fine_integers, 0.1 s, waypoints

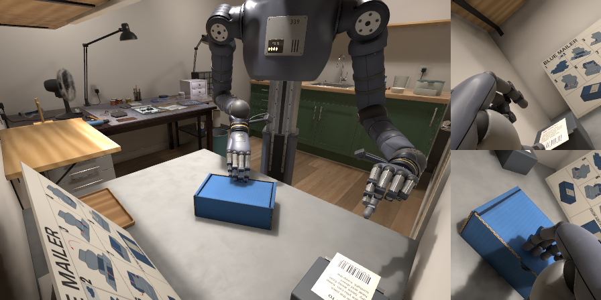R 289 -78 81, 9 2 -100, 95 30 10, 73, tips 15 3 124, 21 91 125, 4 91 125, -12 91 122, -28 93 108. L 476 233 155, 69 -39 -61, -53 30 -79, 35, tips 15 -12 124, 15 -80 126, 6 -44 74, -9 -40 66, -21 -38 59. Base. Camera 932 77 440, -87 -30 -39, -32 95 0
28870,-7771,8059,18219,24800,1141,7321,1513,255,12418,2076,9093,12542,407,9058,12540,-1219,9086,12151,-2788,9264,10751,47638,23278,15532,-12446,21390,-10543,3455,1462,-1236,12381,1462,-8027,12584,644,-4357,7433,-949,-4022,6566,-2107,-3846,5921,0,0,0

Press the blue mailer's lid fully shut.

28851,-7770,7870,18262,24851,1062,7217,1494,308,12385,2147,9111,12535,392,9108,12517,-1214,9105,12150,-2781,9283,10744,47779,24416,15609,-12776,20600,-10782,3389,1551,-1272,12479,1459,-8023,12586,646,-4358,7442,-953,-4028,6408,-2066,-3858,5860,52,-3,-4
